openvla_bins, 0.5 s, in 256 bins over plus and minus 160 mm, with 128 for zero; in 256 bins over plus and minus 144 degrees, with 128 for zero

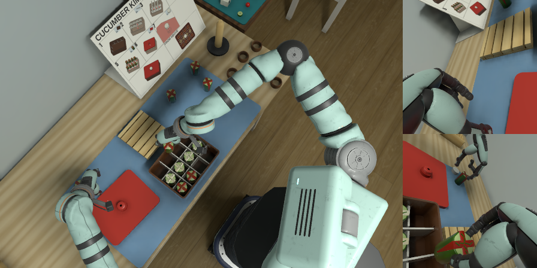R -108 31 998, -5 29 96, -99 10 -8, 19, tips 13 17 104, 12 59 105, 6 37 54. L -330 158 997, 0 32 95, 16 94 -32, 28, tips 13 -11 105, 13 -67 106, 5 -37 62. Base. Camera 1105, 1 -31 -95

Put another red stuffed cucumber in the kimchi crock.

128 149 123 128 128 127 12 128 128 128 128 128 128 128 128 128 72 132 143 128 128 127 89 128 128 128 128 128 128 128 128 128 128 128 128
